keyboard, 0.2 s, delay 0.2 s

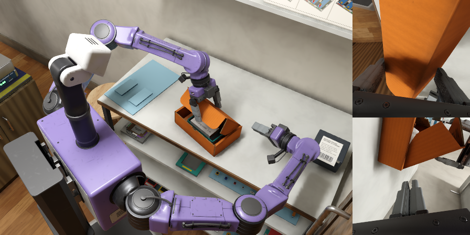R 303 1008 789, -61 31 72, -53 -84 -8, 6. L 121 977 841, 25 93 -28, 75 0 66, 94. Base. Camera 1131, 0 77 64, 100 0 0

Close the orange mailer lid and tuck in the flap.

R> a19 f17 w35 k6 e1 l3 x3
